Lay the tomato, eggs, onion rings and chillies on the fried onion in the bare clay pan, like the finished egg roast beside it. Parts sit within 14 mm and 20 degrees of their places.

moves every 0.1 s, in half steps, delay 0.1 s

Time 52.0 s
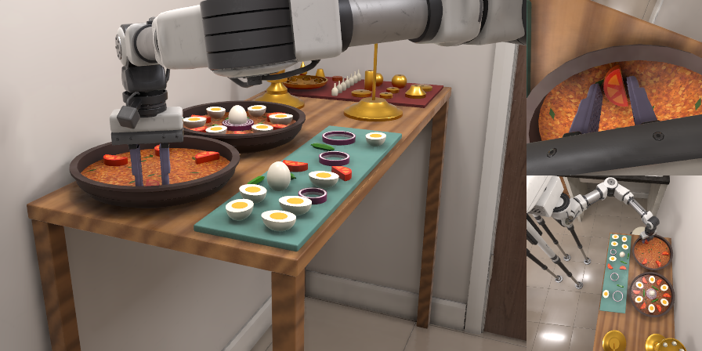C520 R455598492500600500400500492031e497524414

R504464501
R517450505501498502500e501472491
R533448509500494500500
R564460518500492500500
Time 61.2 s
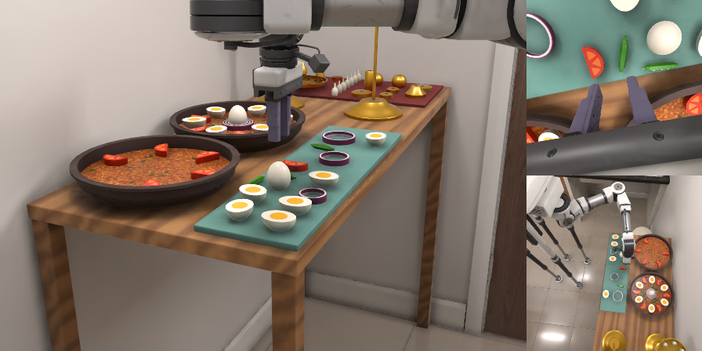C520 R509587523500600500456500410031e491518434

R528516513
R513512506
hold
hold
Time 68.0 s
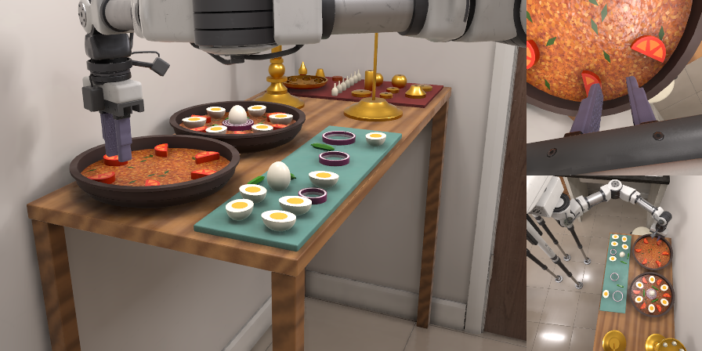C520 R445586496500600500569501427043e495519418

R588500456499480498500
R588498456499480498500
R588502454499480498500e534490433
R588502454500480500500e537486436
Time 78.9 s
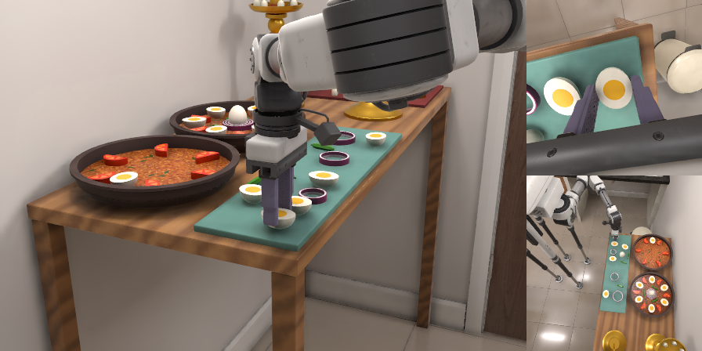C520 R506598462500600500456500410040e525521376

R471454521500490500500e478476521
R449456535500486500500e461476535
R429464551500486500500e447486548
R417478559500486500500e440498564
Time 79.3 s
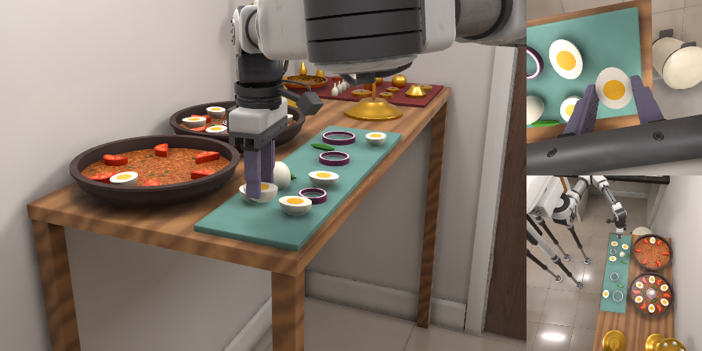C520 R497589468500600500463500407040e520517380

R415490560500486500500e444502562
R415496560500486500500e448506563
R415498560501486502500e451504571
R413500560501486502500e454508574
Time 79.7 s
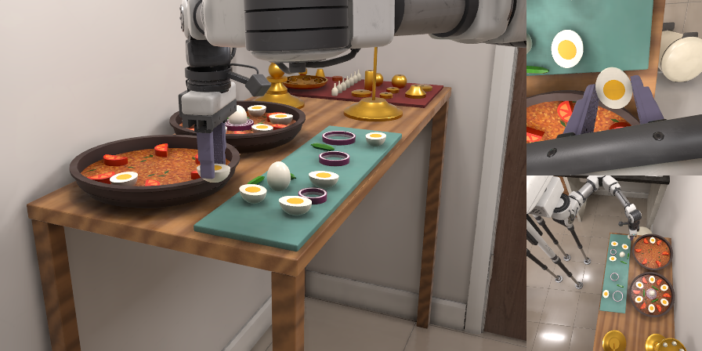C520 R479587481501600500473500404040e508517394

R413500560501486502500e458506574
R414500558500486500500e462506573
R414500558500486500500e465508580
R413500559501486502500e469510581
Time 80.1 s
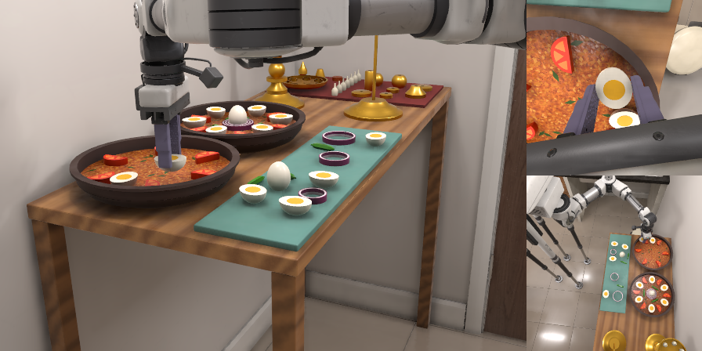C520 R460586494501600500483500401040e498518410

R415504560501486502500e473514586
R414502558501484502500e476508593
R416506557501486502500e481512596
R423506553501486502500e488508593
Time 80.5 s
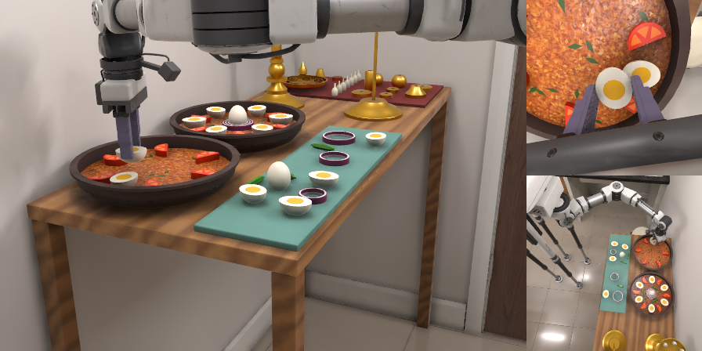C520 R439587508501600500496500400040e491521434

R436512542501486502500e492512586
R455516529501486502500e497508563
R472518516501486502500e500512540
R486512507
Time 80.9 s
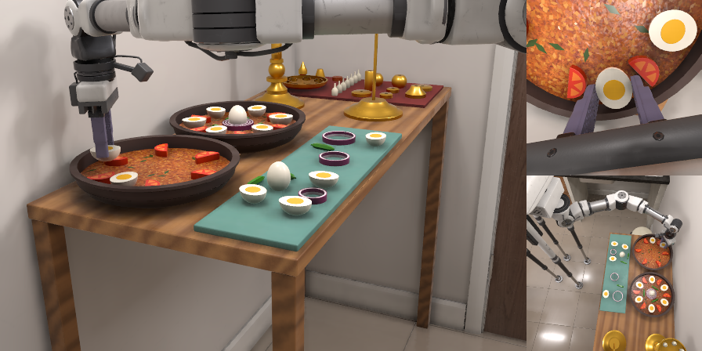C520 R430590515501600500505500400040e490523447

hold
hold
hold
R498514501
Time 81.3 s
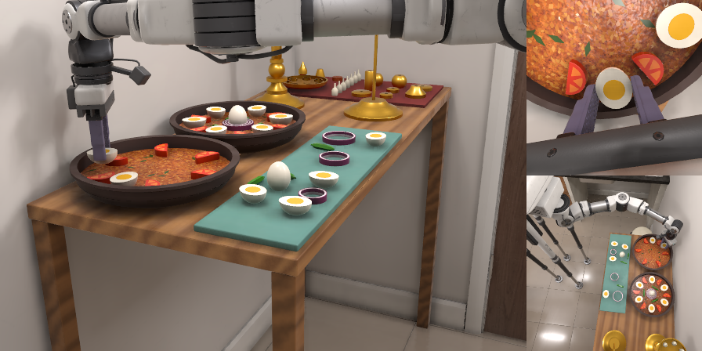C520 R428591515500600500507500400040e490524450

R498528501
R499526503
R500514500500500500508
R500504500
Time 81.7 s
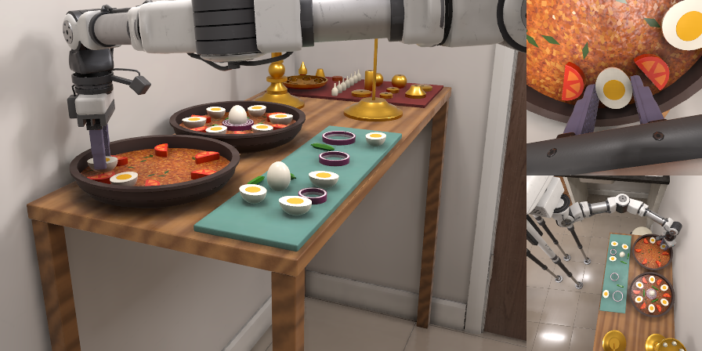C520 R428595516500600500507500400040e490526450

hold
hold
R500498500
R500482500
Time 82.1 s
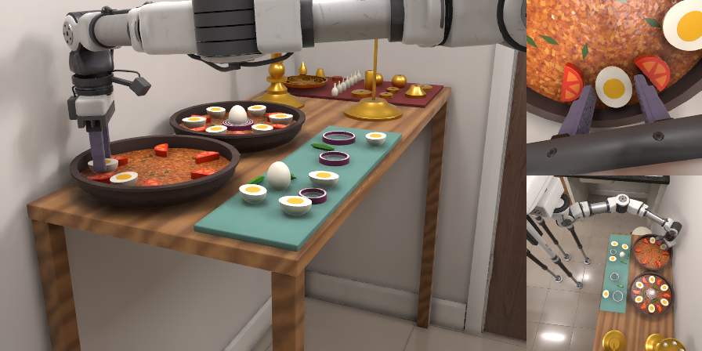C520 R428595515500600500507500400048e490527450

R506466500500502500500
R528460496500506500500
R555464493500512500500e498472448
R579472489500514500500e502472434
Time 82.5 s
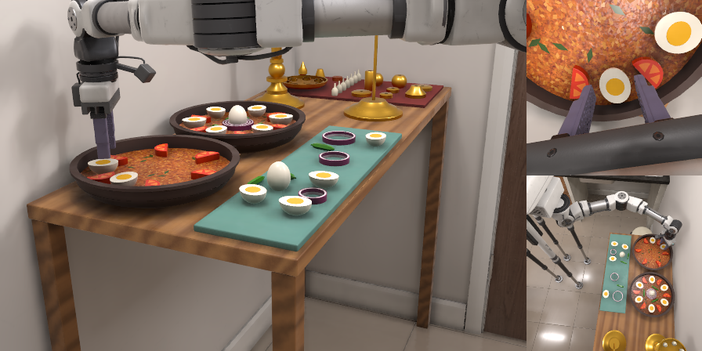C520 R432589515500600500504500400048e490524447

R597484487500514500500e504482428
R605494486500514500500e508488433
R606498488499514498500
R606500488499512498500
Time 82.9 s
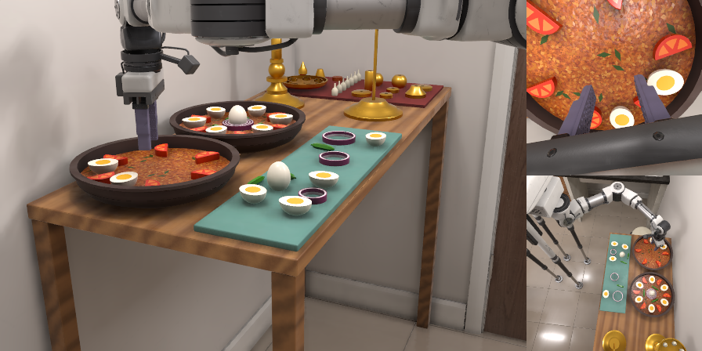C520 R453586512499600500493500400048e491519432

R606496488500512500500
R608500487500514500500e509492465
R606502488499514498500e508492469
R606502488499514498500e507492478
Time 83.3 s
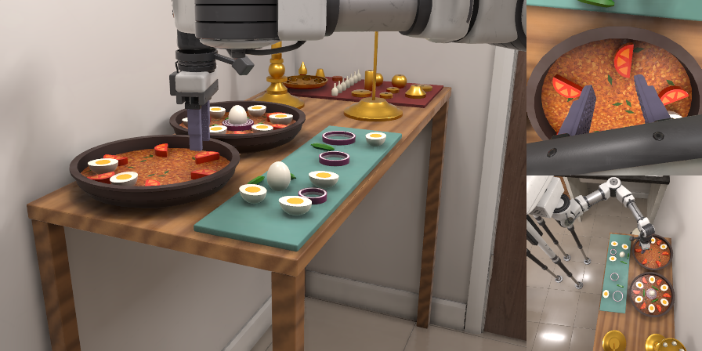C520 R476585510499600500483500401048e494518422

R606502488499514498500e507496483
R607500490499514498500e504496488
R609500489499514498500e502500489
R606502488500514500500e501500496
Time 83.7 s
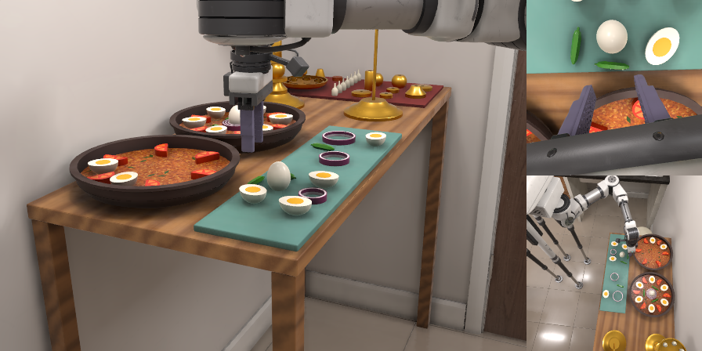C520 R499585507500600500473500404048e495517418

R604506489500514500500e498500501
R594508490499514498500e496502512
R580510491499514498500e495504517
R557514493499514498500
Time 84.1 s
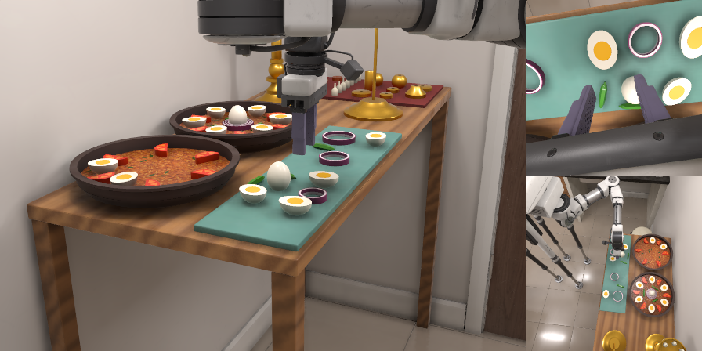C520 R520586505499600500463500407048e495517419

R535518496499512498500
R515512501
R506506500500502500500
hold
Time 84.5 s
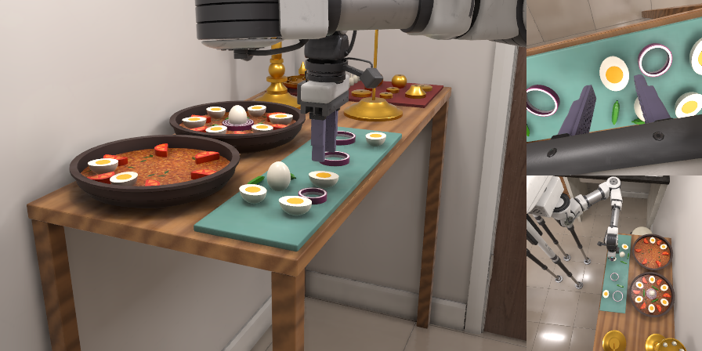C520 R527589504500600500457500410048e494518421

hold
R498516501
R496534501500502500500
R498540501
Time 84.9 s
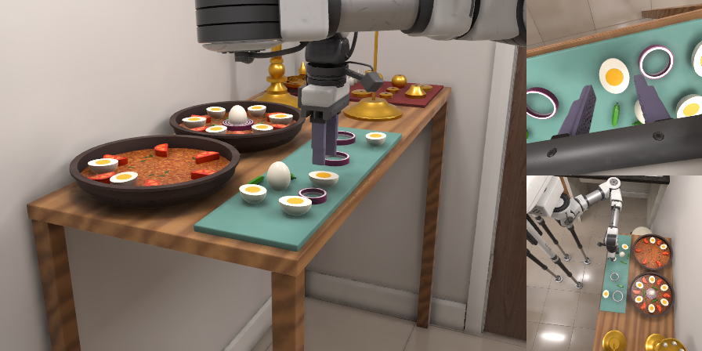C520 R527592504500600500457500410048e494519421

R500538500
R499530498
R500518500
R498508501
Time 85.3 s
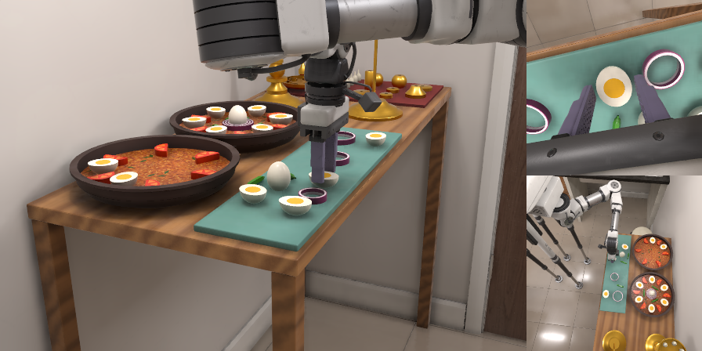C520 R527599504500600500456500410048e494524422

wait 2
R502500499500500500497
R500500500500500500496
R500500500
hold
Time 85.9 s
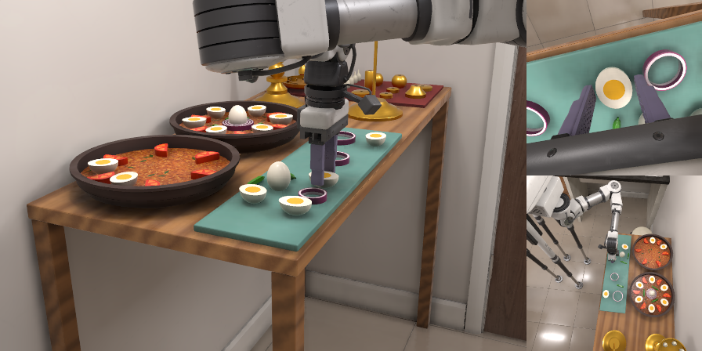C520 R527599504500600500456500410048e494524422

hold
R500500500500500500497
hold
R500500500500500500497
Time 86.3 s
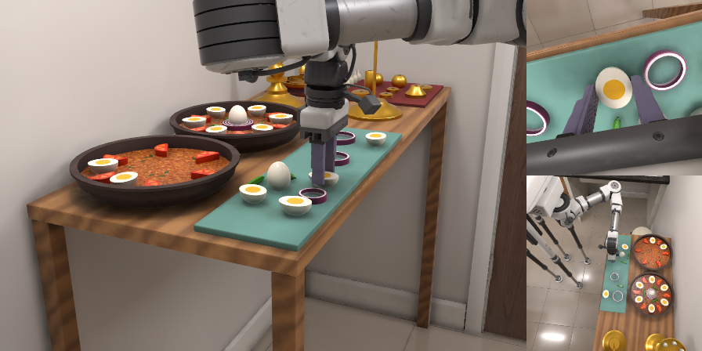C520 R527599504500600500456500410040e494524422

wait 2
R500498500
R500488500
R498474501500498500500
R492456503500492500500
R484442503500486500500
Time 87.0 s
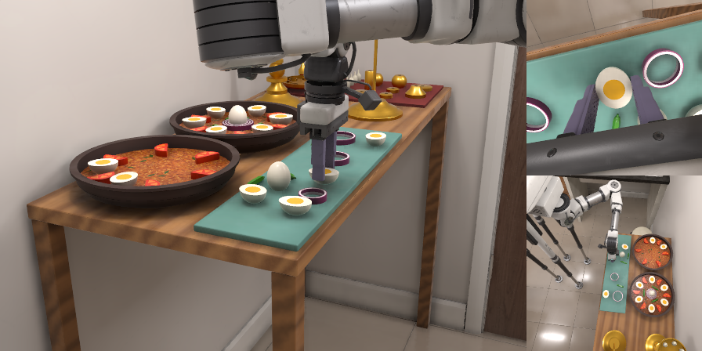C520 R526597504500600500457500410040e494523421

R460434512500482500500e502460495
R435438519500480500500e503460497
R416460526500480500500e501478502
R404484530502480499500e499496509
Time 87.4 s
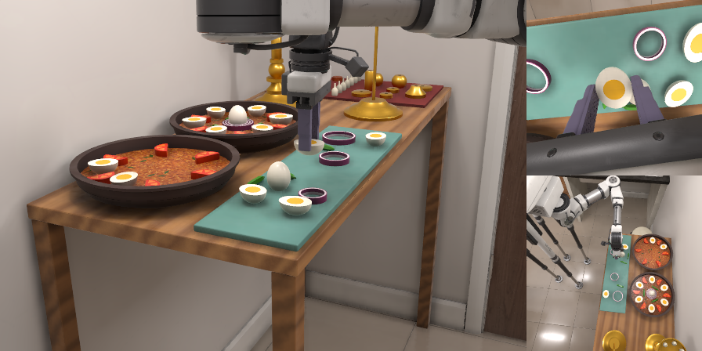C520 R518584506500600500468500405040e494516420

R399496532500480500500e495500517
R400500529500480500500e494506519
R400504529500480500500e492508526
R402512528500480500500e492508531
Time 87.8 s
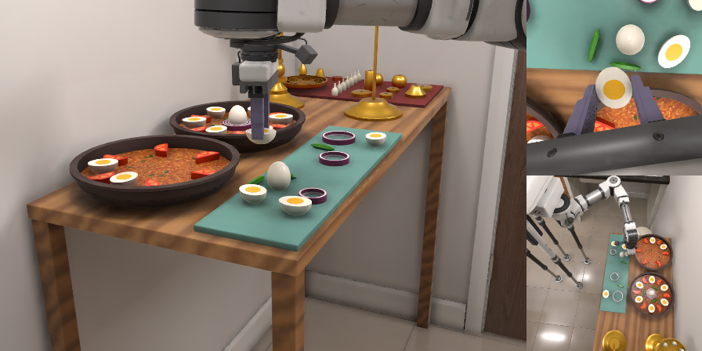C520 R497582513500600500483500401040e494516423

R415526524501480502500
R435534519501478502500
R460536512501478502500
R481532507501482502500
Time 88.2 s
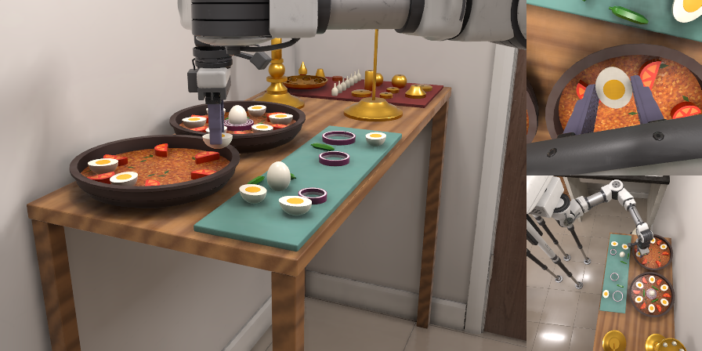C520 R479586518500600500498500400040e492519429

R492518503501490502500
R498506501500496500500
hold
hold
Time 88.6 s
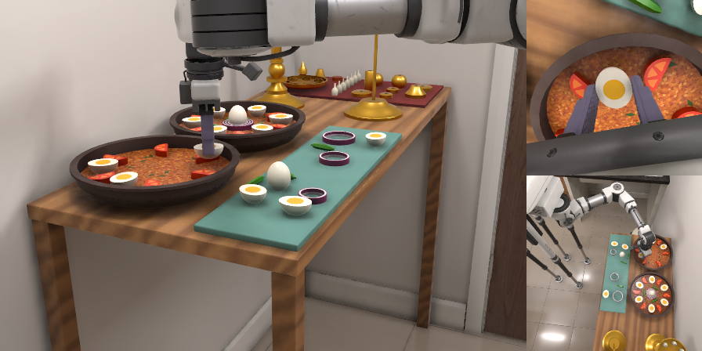C520 R476590519500600500507500400040e492522431

R502516499
R501530497e500508500
R501526497
R500514500501500502508
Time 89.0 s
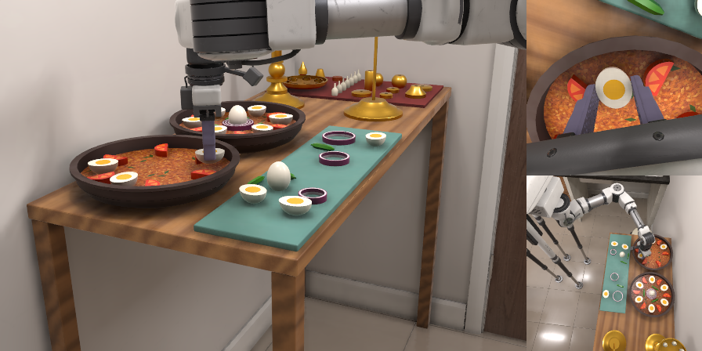C520 R476594519500600500507500400040e492523431

hold
R500502500500500500500
hold
hold
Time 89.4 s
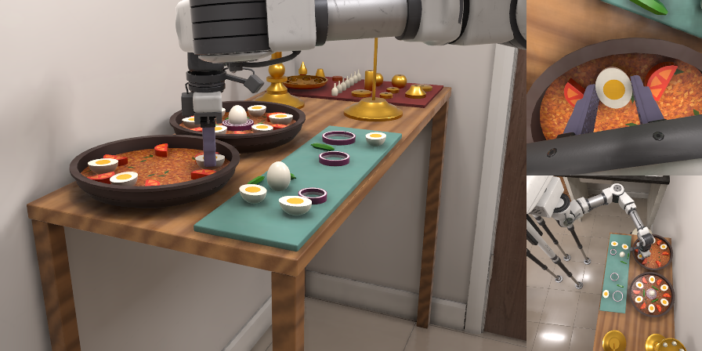C520 R476596519500600500507500400042e492523431

hold
R500496500
R502480499500502500500
R504466494500506500500
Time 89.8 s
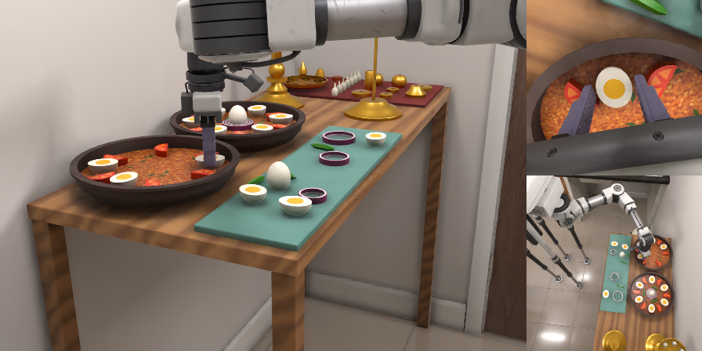C520 R476595519500600500507500400048e492523431

R519460476500512500500
R537462455500518500500
R555472434500522500500e520474429
R567484421500522500500
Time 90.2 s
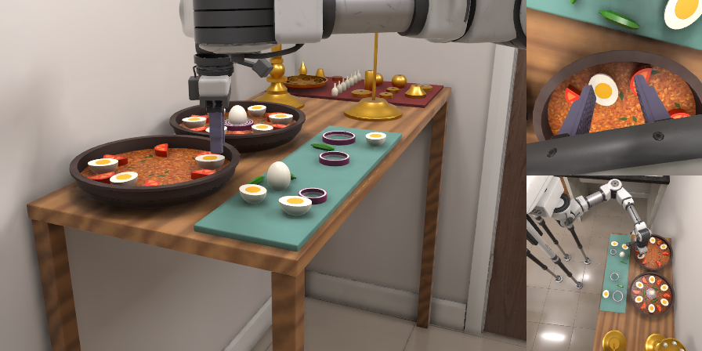C520 R482587512500600500497500400048e493520425

R571494413498522501500
R573498413497524499500e538490415
R573502413499524498500e545492412
R572504415499522498500e549496417
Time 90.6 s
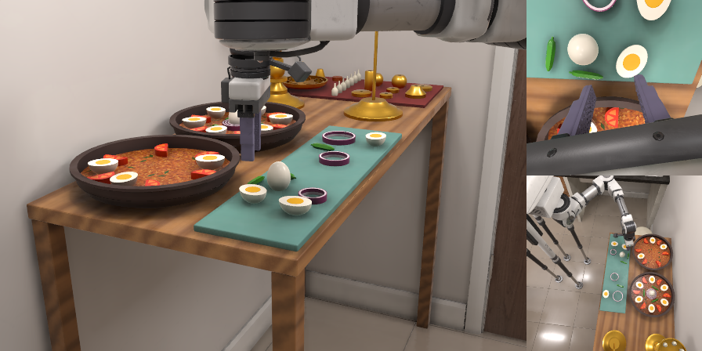C520 R498585494499600500480500402048e500516406

R564506424499522498500e549496423
R556510436499524498500
R539516454498524501500
R525520470498520501500
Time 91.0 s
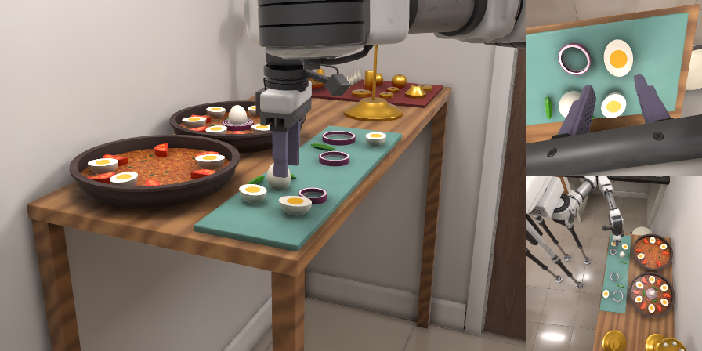C520 R511587479500600501463500407048e511516390

R512514485499512498500
hold
hold
hold
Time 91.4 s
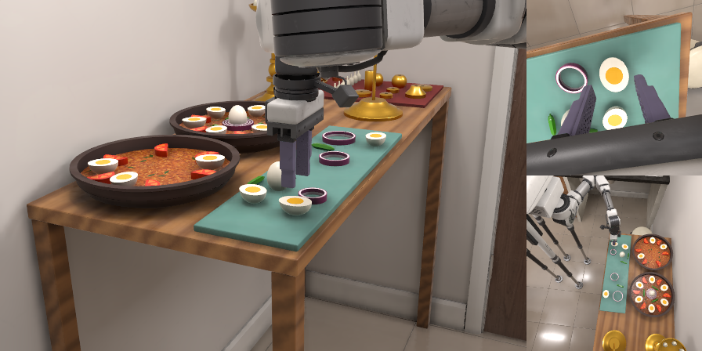C520 R513589476500600500456500410048e514517386

R498516501
R498534501500502500500
R499542503
R501538502
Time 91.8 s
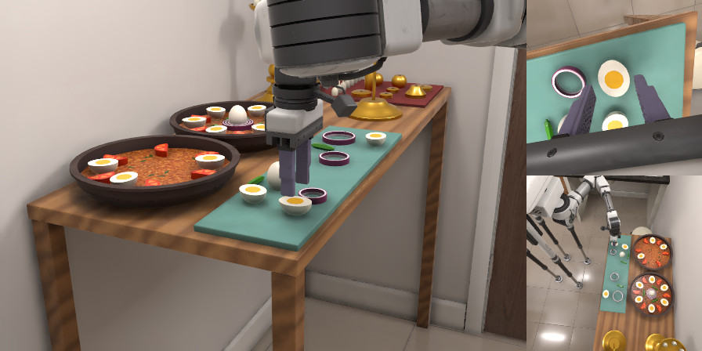C520 R513594476500600500455500410048e513519387

R500528500
R500518500
R500508500
hold
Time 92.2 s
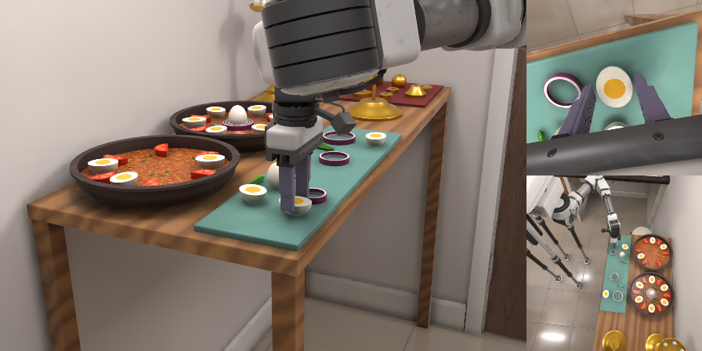C520 R513599476500600500455500410048e512523387

hold
R500500500500500500497
hold
hold
R500500500500500500497
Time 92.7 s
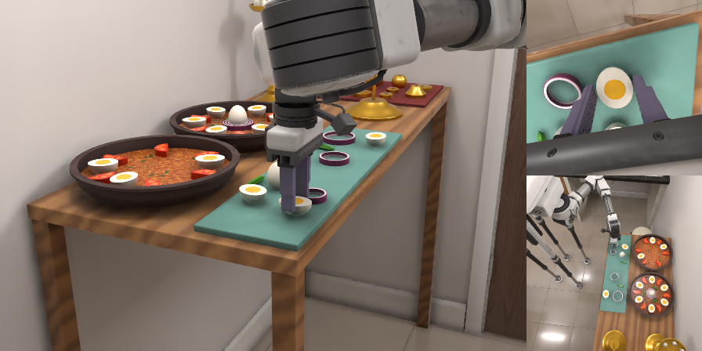C520 R513599476500600500455500410045e512523388

hold
R500500500500500500497
hold
hold
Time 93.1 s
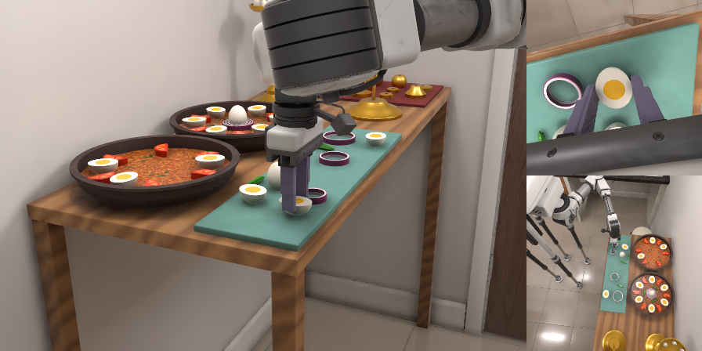C520 R513599476500600500455500410040e512523388

R500494500
R498484501
R492470503500504500500
R483454506500510500500e498468505
R466448516500516500500e489462517
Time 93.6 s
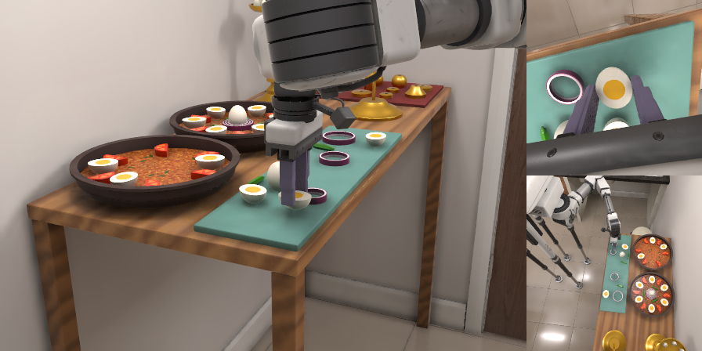C520 R512596477500600500454500411040e513521387

R444450526500518500500
R425460535500520500500
R416476538500520500500
R412488540500520500500
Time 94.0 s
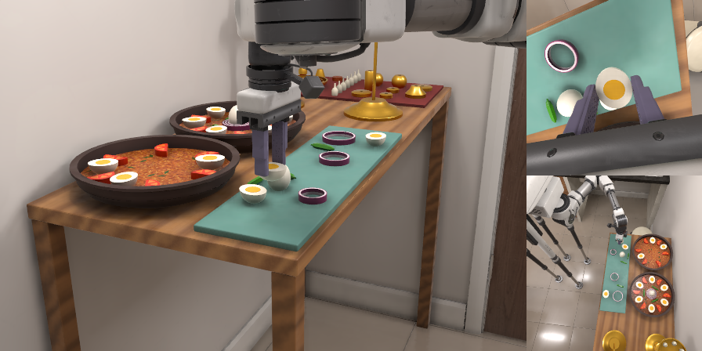C520 R501586481500600500443500418040e509515392

R412494540500520500500e469500549
R412498540500520500500e469500551
R412502540500520500500e471504551
R420510537501520502500e473510554
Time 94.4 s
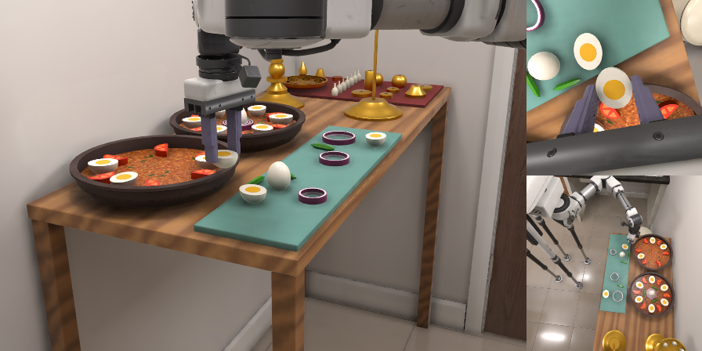C520 R482584490501600500432501427040e502515403

R431518533501520502500e478512546
R450524522501520502500e485518531
R472528512501520502500e493518515
R491524503501514502500
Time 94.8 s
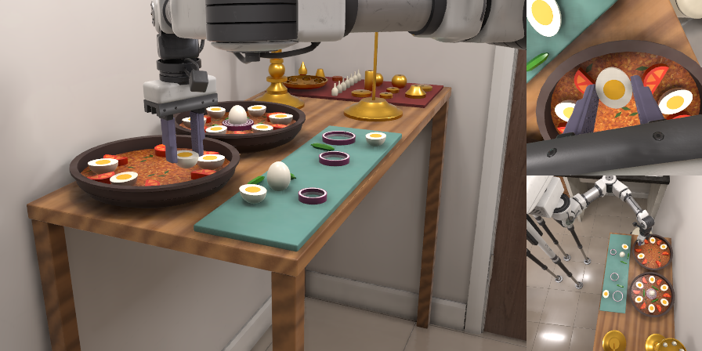C520 R467587497501600500421501438040e497518412

R498514501500506500500
hold
hold
hold
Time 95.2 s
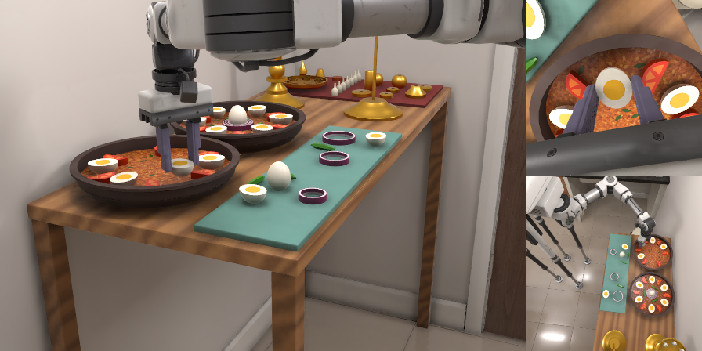C520 R466591497500600500417501444040e497520413

R500514500
R499528498
R499526498
R500514500498500501508
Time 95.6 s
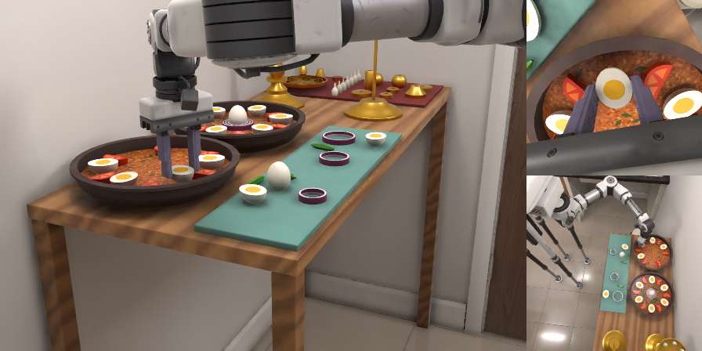C520 R466594497500600500417501444040e497522413

R500506500
hold
hold
hold
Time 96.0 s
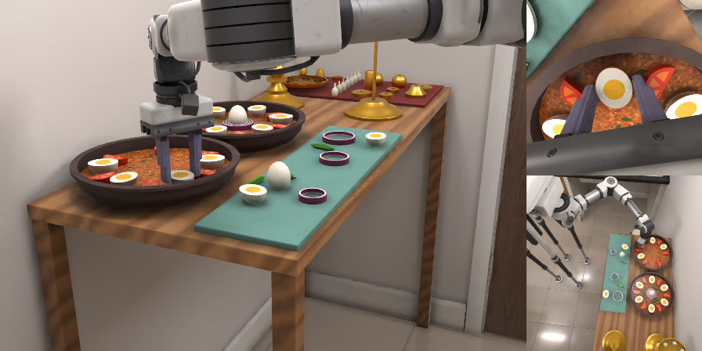C520 R466595497500600500417500444048e496522414

hold
R502496499
R502482499
R506464498
R527456493500502500500
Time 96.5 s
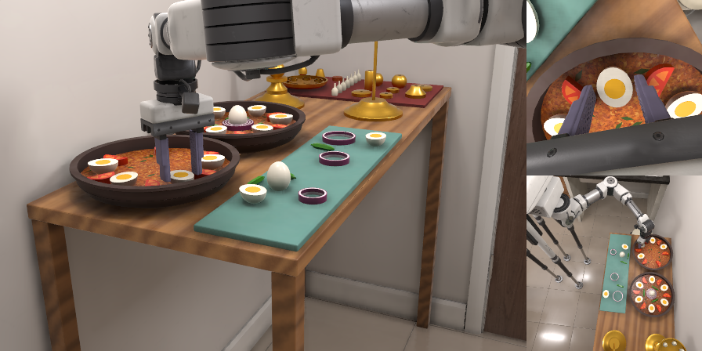C520 R466594497500600500417500444048e497522413

R554460485e513470472
R583474477e519474459
R598488472500502500500e523486456
R595500475e521492458
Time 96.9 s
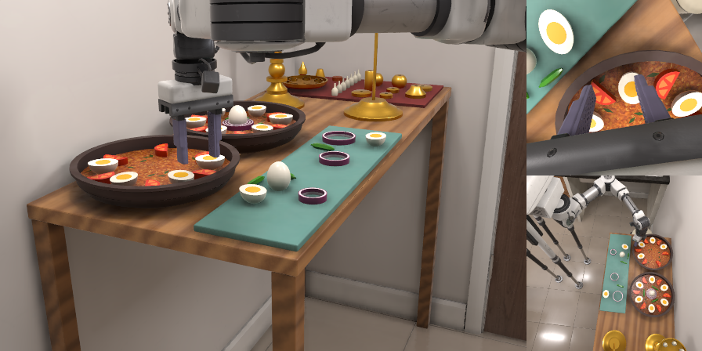C520 R477586494500600500417500444048e499517408

R583510477
R558518484499502498500
R535520492
R518514496
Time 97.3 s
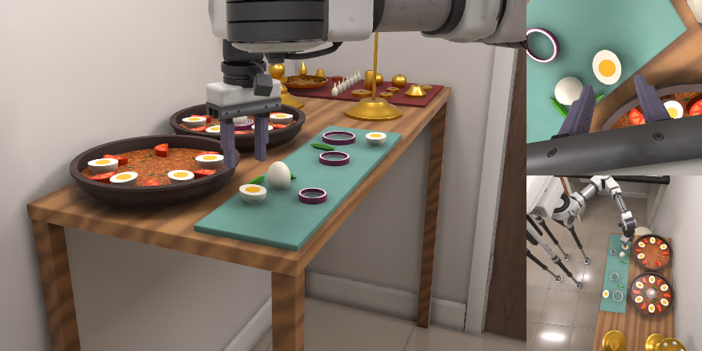C520 R494587489500600500416500445048e503516400

hold
hold
hold
R498518501
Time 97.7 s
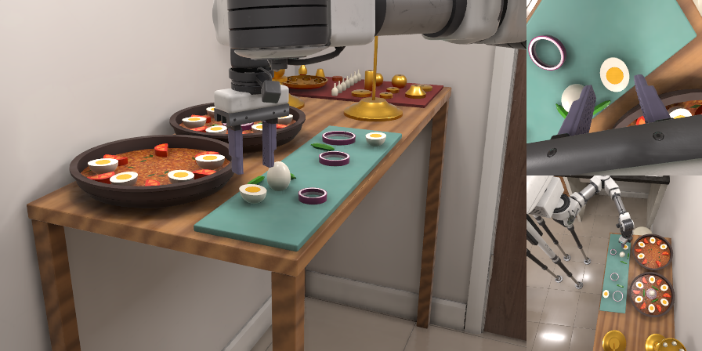C520 R497589489500600500416500446048e504517400

R498536501
R498542501
R498538501
R500530500
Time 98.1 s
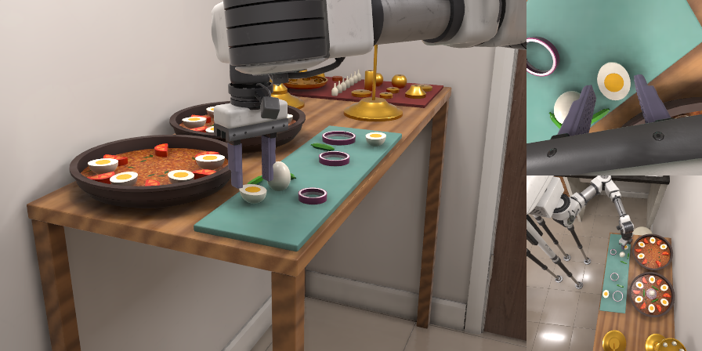C520 R496596489500600500416500446048e503521400

R500518500e499502498
R500508500
hold
hold
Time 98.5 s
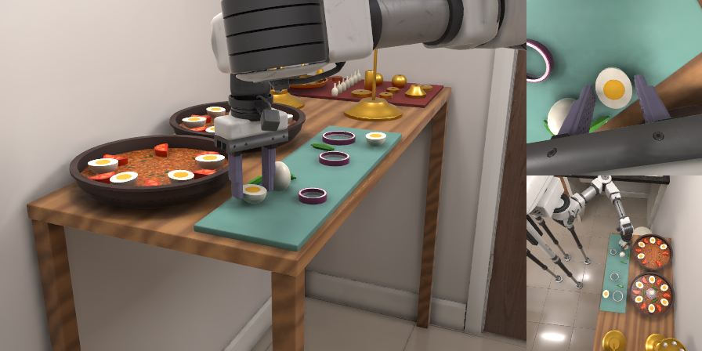C520 R496599489500600500416500446048e503522401

R500500500501500502497
R500500500501500502496
hold
hold
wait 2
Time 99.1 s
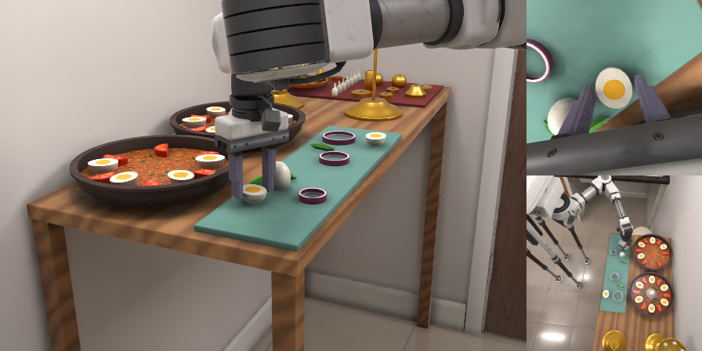C520 R496599489500600500416500446048e503522401

hold
R500500500500500500497
hold
R500500500500500500497
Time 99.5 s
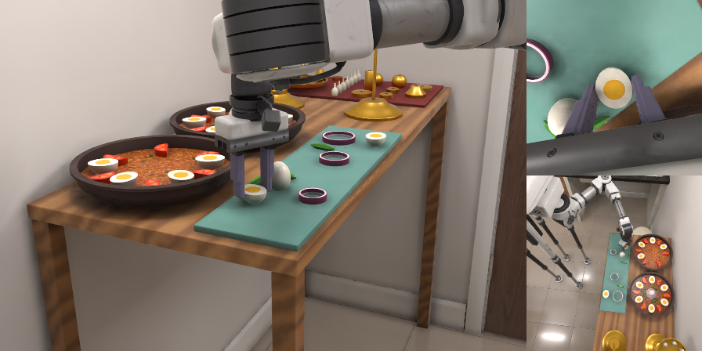C520 R496599489500600500416500446040e503522401

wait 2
R500498500
R500490500
R500476500
R499456503
R492444507
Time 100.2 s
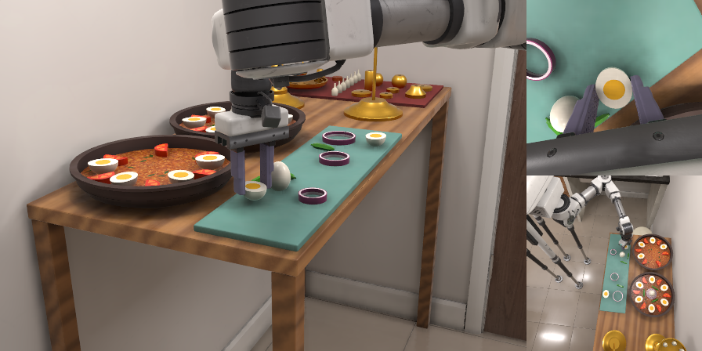C520 R496597489499600500416500446040e503521400

R469446526
R443456548e475476549
R429472563499500498500e468488565
R423486565e469496568
